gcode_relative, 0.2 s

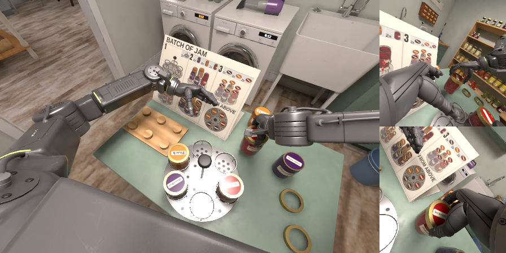R 458 -101 146, -1 -1 -100, 99 13 -2, 65, tips 13 3 105, 18 80 106, 4 81 105, -10 77 102, -23 75 92. L 482 87 191, -61 -71 -35, -75 66 -1, 81, tips 12 11 103, 18 -85 105, 3 -89 106, -11 -91 102, -23 -88 86. Base. Camera 124 22 600, 54 17 -82, 30 -95 0

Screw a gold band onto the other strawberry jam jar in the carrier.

T1 G91 G1 X-6.4 Y8.4 Z9.8 A0.2 B0.3 C16.9 S50.4
T2 G91 G1 X0.0 Y-0.3 Z0.0
